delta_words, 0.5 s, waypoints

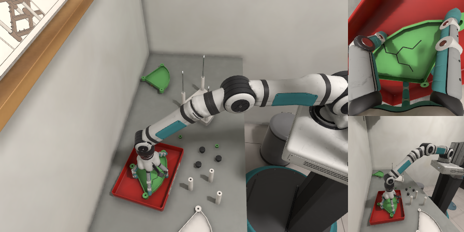R -162 1089 578, 0 100 0, -95 0 31, 129, tips 0 -74 147, 105 -35 136, 43 58 147, -42 58 147, -105 -35 136. Base. Camera 1110, -4 77 64, 100 5 0

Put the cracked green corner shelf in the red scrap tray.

R down 1 tipaway 0 open 3t500498500i501500500m502501500r499502500l500500501 B500500500
